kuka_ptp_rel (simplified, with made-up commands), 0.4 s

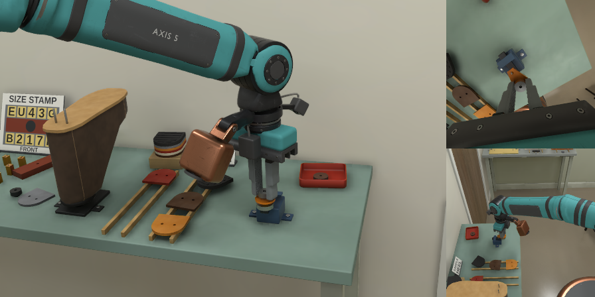R joints 57 10 105 0 65 165, 421 -563 76, 0 0 -100, -67 -74 0, 21. Camera -441 -499 534, 92 0 -40, -3 -100 -7

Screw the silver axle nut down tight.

PTP_REL {A1 0.06, A2 0.00, A3 -0.02, A4 0.06, A5 0.08, A6 -0.10}
GRIP(31.1)
